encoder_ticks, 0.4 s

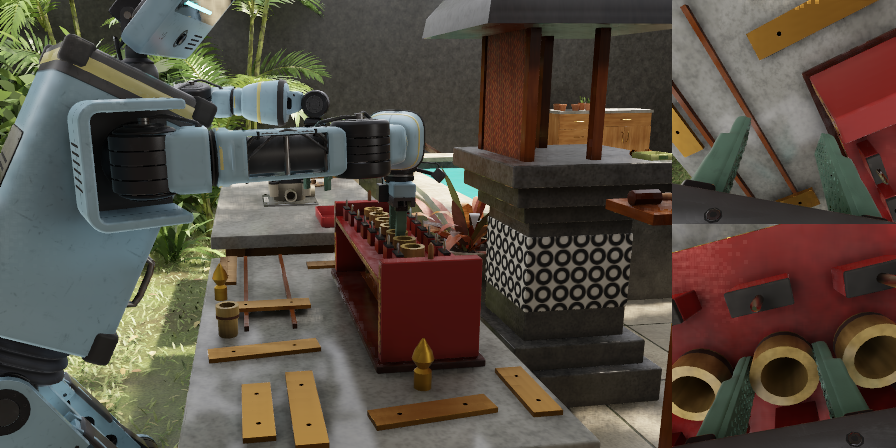R joints 118 12 -93 62 93 -88 70, 615 -79 181, -1 0 -100, -36 -93 0, 45. L joints 130 38 -104 71 102 -88 -118, 618 297 240, 0 -1 -100, 50 -86 1, 53. Torso joints 403. Base. Camera -147 -1200 506, 47 86 -22, 88 -48 -1
3390,2187,992,2751,3103,1041,2848,45,3532,2477,863,2851,3209,1050,700,53,403,0,0,2048

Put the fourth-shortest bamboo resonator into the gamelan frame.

3388,2187,992,2751,3102,1042,2848,61,3532,2477,863,2850,3209,1049,700,53,403,0,0,2048
